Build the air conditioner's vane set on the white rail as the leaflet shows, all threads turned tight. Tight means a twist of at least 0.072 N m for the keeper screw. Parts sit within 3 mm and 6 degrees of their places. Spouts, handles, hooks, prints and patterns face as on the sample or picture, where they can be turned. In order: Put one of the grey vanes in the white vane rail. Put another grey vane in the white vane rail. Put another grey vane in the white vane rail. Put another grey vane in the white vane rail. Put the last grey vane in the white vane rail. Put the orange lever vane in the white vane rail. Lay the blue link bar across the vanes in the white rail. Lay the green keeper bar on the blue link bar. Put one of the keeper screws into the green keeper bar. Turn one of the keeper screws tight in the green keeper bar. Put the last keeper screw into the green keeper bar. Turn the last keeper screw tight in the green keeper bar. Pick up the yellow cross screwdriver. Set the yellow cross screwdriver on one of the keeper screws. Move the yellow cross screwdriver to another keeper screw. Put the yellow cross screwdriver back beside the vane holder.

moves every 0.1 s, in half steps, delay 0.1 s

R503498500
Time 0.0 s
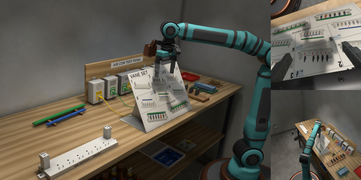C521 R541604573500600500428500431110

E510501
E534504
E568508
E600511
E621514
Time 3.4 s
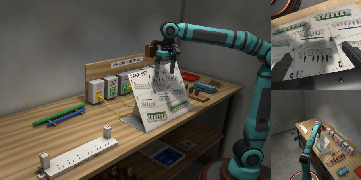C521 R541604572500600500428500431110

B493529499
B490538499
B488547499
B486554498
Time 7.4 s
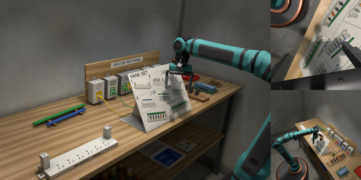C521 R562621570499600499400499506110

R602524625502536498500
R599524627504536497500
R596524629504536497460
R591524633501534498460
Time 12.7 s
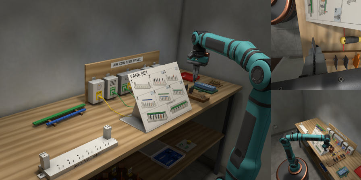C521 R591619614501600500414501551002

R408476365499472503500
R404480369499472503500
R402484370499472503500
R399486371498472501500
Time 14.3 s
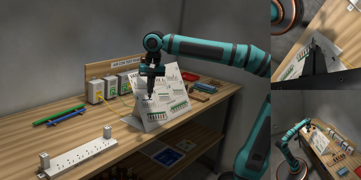C521 R518612523500600501401500483002

R388506379498472500500
R386508378498472501500
R385512380497472501500
R383514383497472501500
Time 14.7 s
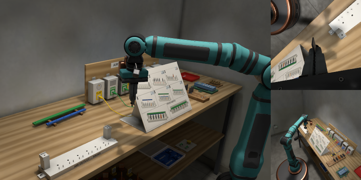C521 R498612501501600501406501466002

R383518386497472501500
R382522389499474502500
R380528394499474502500
R376534398499474502500
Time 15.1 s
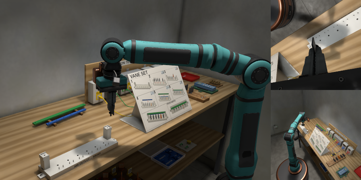C521 R477615481500600501413501450002

R374542404497474501500
R373550409497474501500
R376556416499474502500
R382562423499476502500
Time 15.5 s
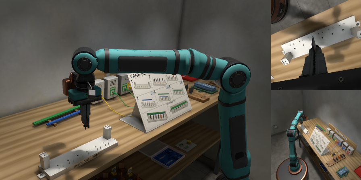C521 R455622463500600500423501436002

R405568439499482501500
R431572456499488501500
R462564475499492501500
R482550490
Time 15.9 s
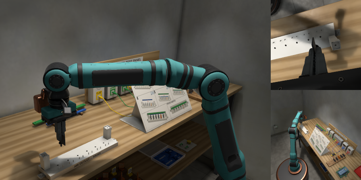C521 R437634452500600500431500427002

R494528497
hold
hold
hold
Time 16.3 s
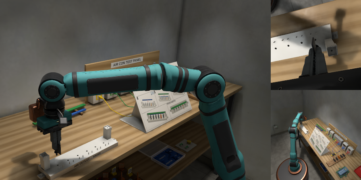C521 R434641450500600500433500426002

hold
hold
R504496502
R506496503
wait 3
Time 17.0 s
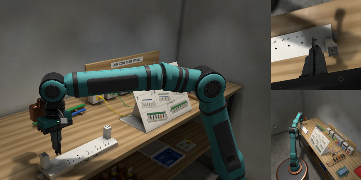C521 R435641451500600500433500426002

R503508500
R503522500
R503536500
R501540501
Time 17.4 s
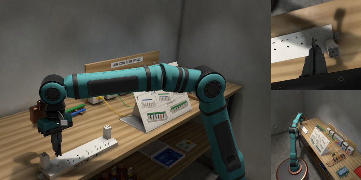C521 R435644451500600500433500426002

R501540501
R503536500
R503530500
R503524500
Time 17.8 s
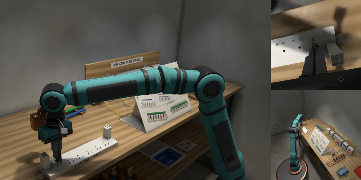C521 R435652451500600500433500426002

R503518500
R503516500
hold
hold
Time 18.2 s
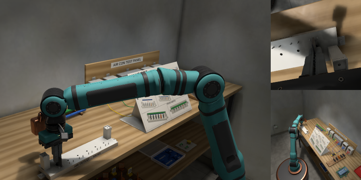C521 R435656451500600500433500426002

hold
R503498500500500500514
hold
hold
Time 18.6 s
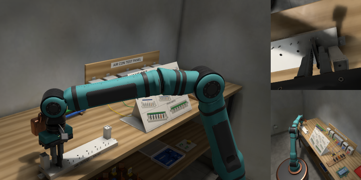C521 R435656451500600500433500426016

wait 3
R501482499
R503462500
R506432500
R513410505501498501500
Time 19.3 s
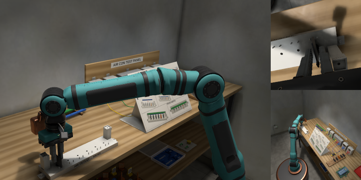C521 R435653451500600500433500426016

R536400519501494501500
R566406537500488500500
R600422559500482500500
R623442571500478500500
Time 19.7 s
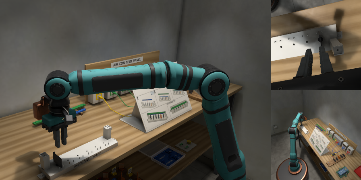C521 R440638454500600500435500424016

R636456578500476500500
R639460581500476500500
R638462582502476499500
R638462584502474499500
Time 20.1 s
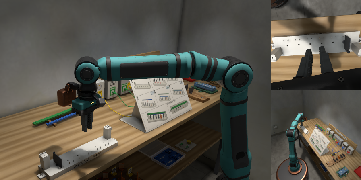C521 R463629467499600500447499415016

R636464588502474499500
R634466592500474500500
R632470597500474500500
R630474602500474500500
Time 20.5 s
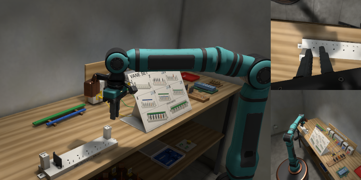C521 R487623483500600500461500408016

R627478606502474499500
R624480609502474499500
R619482612502474499500
R618484616502474500500
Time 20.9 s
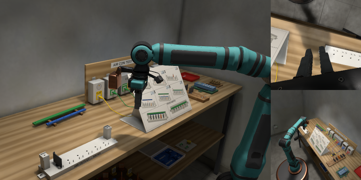C521 R510619502499600500477499403016

R615488618502472500500
R613490620502472500500
R608492621502474498500
R606494622502474498500
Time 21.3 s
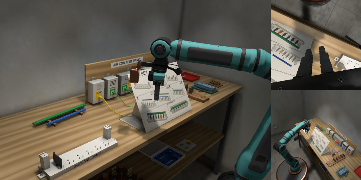C521 R530617523499600499494499400016

R600496620502474498500
R598496618502474500500
R595498618502476500500
R594498618502476498500
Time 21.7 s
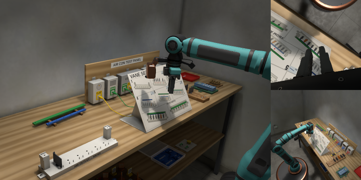C521 R549616544499600499510499401016

R594498619502476498500
R594498619502476498500
R596498620502476498500
R597498625502474499500
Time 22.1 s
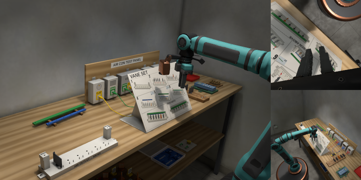C521 R566616565499600499525499403016

R600500631502472499500
R599500634503472499500
R598504636503474497500
R595506640503474497500
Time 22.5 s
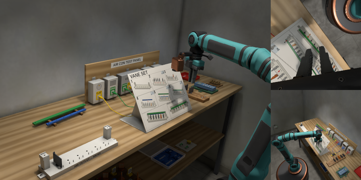C521 R583616588499600499541500409016

R590512642502474496500
R583516647501474498500
R572524650501474498504
R556534653501476498500
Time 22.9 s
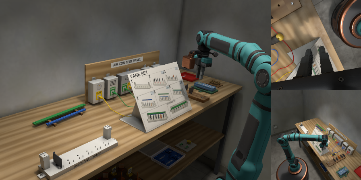C521 R599618613499600499556500417016

R532546653501478498500
R503562651501480498500
R481574636501484498500
R473580616503488500500
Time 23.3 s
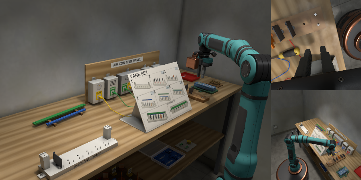C521 R606626639499600499567500426020

R474576585503492500500
R482560552
R488542528
R496520510
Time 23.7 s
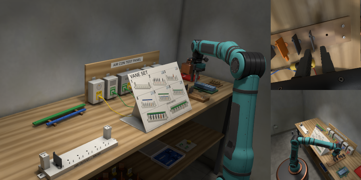C521 R602640657500600499572500430020

hold
hold
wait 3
R499498496
R497498494
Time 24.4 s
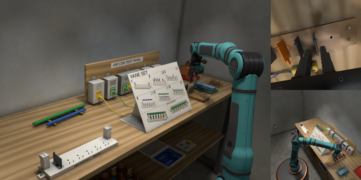C521 R601643658500600500572500430020

hold
hold
hold
R499512499
R499528499
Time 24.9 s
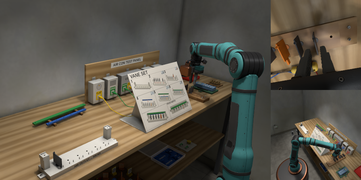C521 R601643658500600500572500430020

R499548499
R500558497
R500550497
R500534497
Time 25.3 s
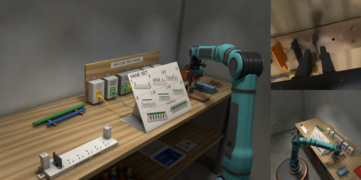C521 R601651658500600500572500430020

R500514497
R500504497
hold
R500498497500500500480
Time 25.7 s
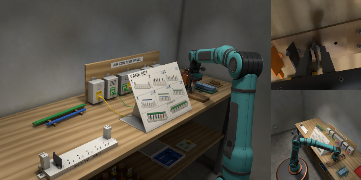C521 R601656658500600500572500430020

hold
hold
hold
hold
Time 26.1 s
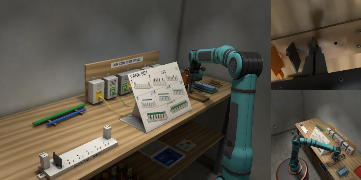C521 R601656658500600500572500430002

hold
R500482497
R500462497
R501432496
R502410490501498499500
R509400469500496500500
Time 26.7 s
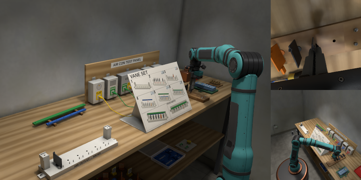C521 R601650658500600500572500430002

R516404442500494500500
R528432402500490500500
R531460369500486500500
R513484348500480500500
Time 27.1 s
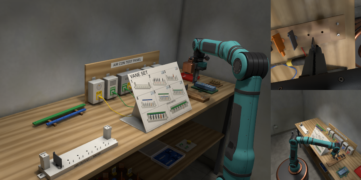C521 R604634649500600500574500433002

R488494342500476500500
R460498345499474498500
R441498350499474498500
R425498355498472501500
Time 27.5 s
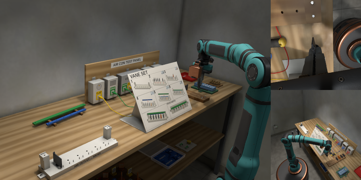C521 R603633622500600501583500444002

R419496358498470501500
R413496361498470501500
R407498363498470501500
R403498366499470503500
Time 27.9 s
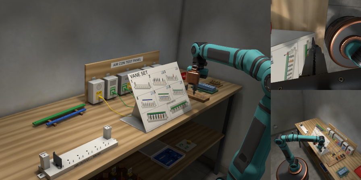C521 R589632596501600501591500459002

R402498369499470503500
R403496374499472503500
R405498379498472501500
R406498383498474500500
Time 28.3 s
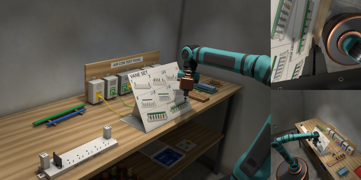C521 R572633573501600501597500477002

R406498382498474502500
R407498383496474503500
R406498382496472502500
R404498382498472502500
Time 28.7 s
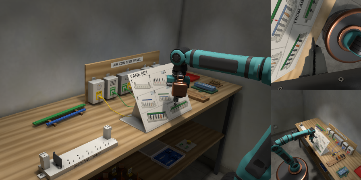C521 R555633552501600501600499493002

R401498383498472502500
R398496380498472502500
R393498379498472500500
R388498380498470500500
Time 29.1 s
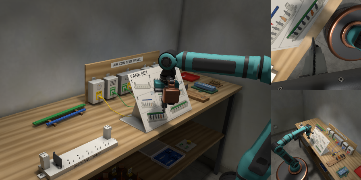C521 R538633531500600501599500510002

R383498379498470502500
R381498383498470502500
R378498383498470501500
R377498388498470501500
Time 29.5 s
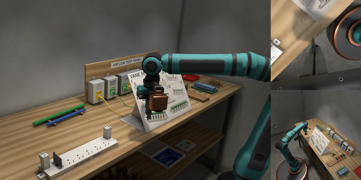C521 R517632510500600501596499528002

R373498392497472501500
R369498398497472501500
R365498401497472501500
R362498405499472502500
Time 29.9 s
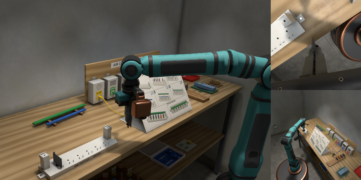C521 R495632491500600500589500545002

R360498410499472502500
R358500414500472500500
R358500417500472500500
R363506419499474502500
